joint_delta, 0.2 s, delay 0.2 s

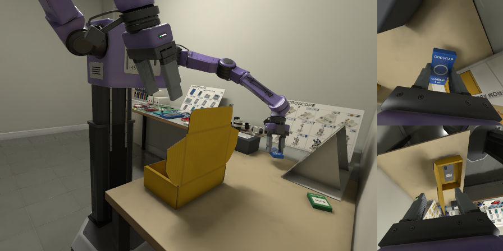R joints 149 40 14 95 0 -69 -62, 528 -275 1071, 4 42 -91, -99 11 0, 70. L joints 85 37 59 49 -39 -61 -38, 649 341 812, 15 -21 -97, 82 57 1, 43. Torso joints 784. Base. Camera 829 -576 1106, -58 78 -25, 78 61 9

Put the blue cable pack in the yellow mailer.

R502500499500500499501500 L515513512530480487529491 T499 B500500500
